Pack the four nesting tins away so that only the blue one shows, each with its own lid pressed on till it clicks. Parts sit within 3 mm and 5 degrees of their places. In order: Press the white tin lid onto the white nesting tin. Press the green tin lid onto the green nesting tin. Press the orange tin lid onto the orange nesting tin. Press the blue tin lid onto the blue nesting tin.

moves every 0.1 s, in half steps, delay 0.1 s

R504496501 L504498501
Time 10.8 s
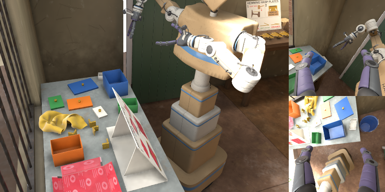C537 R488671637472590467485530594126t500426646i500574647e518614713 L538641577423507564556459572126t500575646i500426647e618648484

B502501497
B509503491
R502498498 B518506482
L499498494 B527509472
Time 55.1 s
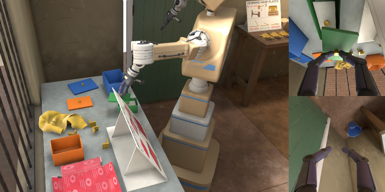C537 R547696735455588516462498408027t500478646i500521647e623631748 L483722546457590490521500402010t500512646i500486646e516636506

hold
hold
hold
hold
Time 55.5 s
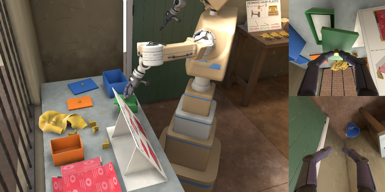C537 R546696735455588516464498407027t500478646i500521647e622631749 L486723544457590489523500403010t500512646i500485646e518636505

L506494500500500500500
hold
hold
hold
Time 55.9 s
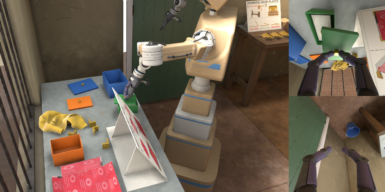C537 R546696735455588516464498407027t500478646i500521647e623631749 L487722545457590490523500403010t500512646i500485646e518635505

L504502506500494500500
L506508511500488500500e480496535
L506514517500482500500e473488554
L505514519500480500500e472484560
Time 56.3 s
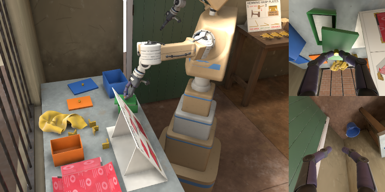C537 R546696735455588516464498407027t500478646i500521647e623631749 L487723546458590488527500404010t500512646i500485646e516635509

L507510516500484500500e479488548
L505504509501490498500e489492528
Le496492516
hold
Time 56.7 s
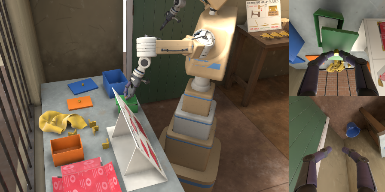C537 R546696735455588516464498407027t500478646i500521647e623631749 L488726549460590483538499407010t500512646i500485646e512633518

hold
hold
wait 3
L503498497
hold
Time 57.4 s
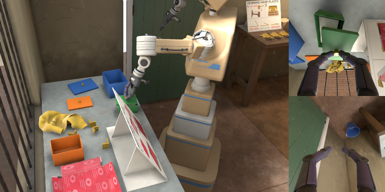C537 R546696735455588516464498407027t500478646i500521647e623631749 L488726549461590483538499407010t500512646i500485646e512632518

hold
hold
L509496521496502505500
L516496541491502507500e475490587
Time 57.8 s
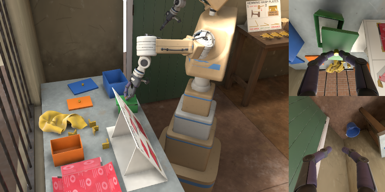C537 R546696735455588516464498407027t500478646i500521647e623631749 L488726549460590483538499407010t500512646i500486646e511632521

L516508543491502505500t500489496i500517493e477492598
L510522530494502504500t500490496i500515493
L506530513
L504528501
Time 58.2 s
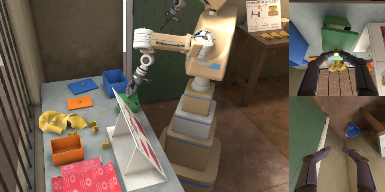C537 R546696735455588516464498407027t500478646i500521647e623631749 L490729557457588479536496407010t500512646i500486646e508633535

L501520496500500500500i500515494
L501514496
L500508496
L498504493503500499500
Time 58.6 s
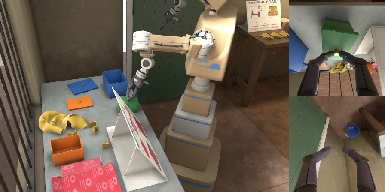C537 R546696735455588516464498407027t500478646i500521647e623631749 L490733556457588479536495407010t500512646i500486646e507635536

L498504493505500498500
L500506494508500497500
L501510496e507514472
Re496500500 L501512496504500500500e503518482
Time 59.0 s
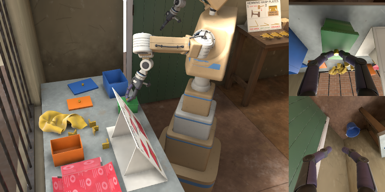C537 R546696735455588516464498407027t500478646i500521647e623632749 L490735556458589482536498407010t500512646i500485646e508637531

L501518496503500499500
L501522498t500489496i500517493
L501522498t500489495
Lt500487495i500520492
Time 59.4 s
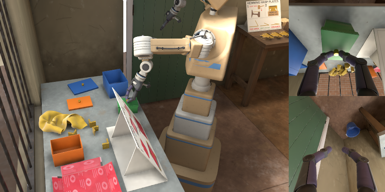C537 R547696735455588515464498407027t500478646i500521647e623631749 L490736556458589483536499407010t500512645i500485646e508639530

L501510496t500484493i500523490
L503496497t500482492i500525488
L503472497t500480491i500528486e502472501
L503446499t500478489i500531483e505454498
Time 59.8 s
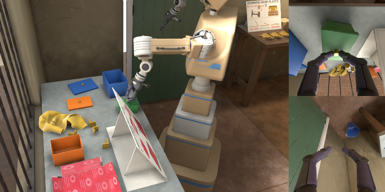C537 R546696735455588516464498407027t500478646i500521647e623631749 L490736556459590483536499407009t500512645i500486646e508637529

L503418499t500481491i500529486e511436494
L503402499t500479489i500531483e518426488
L503396499e525412491
L503396499e530414488
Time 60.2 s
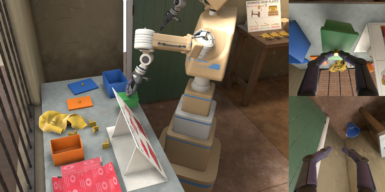C537 R546696735455588516464498407027t500478646i500521647e623631749 L490720556459590484536500407009t500511645i500486646e512622527

L501406498e533422492
L501420498e534430496
L501448498e525454503
hold
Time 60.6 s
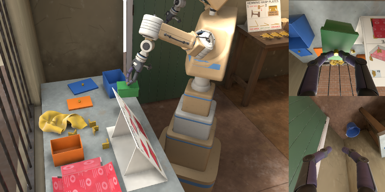C537 R546696735455588516464498407027t500478646i500521647e623631749 L490703556459590484536500407009t500511645i500486646e518608525

hold
hold
hold
hold
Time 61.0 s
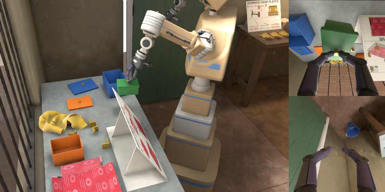C537 R546696735455588516464498407027t500478646i500521647e623631749 L489702556459590483536499407009t500511645i500486646e518608525

B502500500
B509502500
B518505500
B528507500
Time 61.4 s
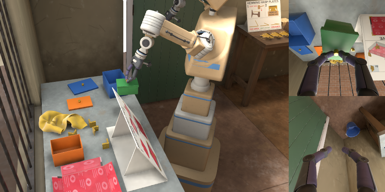C537 R543696735455588515464498407027t500478646i500521647e619631750 L487701556459589483536499407009t500511645i500486646e515608526

B535509500
B540511500
B542511500
B543511500
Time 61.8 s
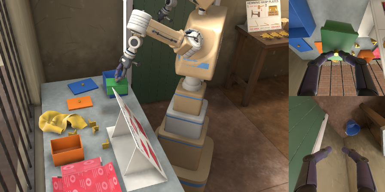C537 R526696736455588516464498407027t500478646i500521647e603631751 L470702557459590483536499407009t500511645i500486646e498608527

B539510500
B534509500
B525506500
B516504500
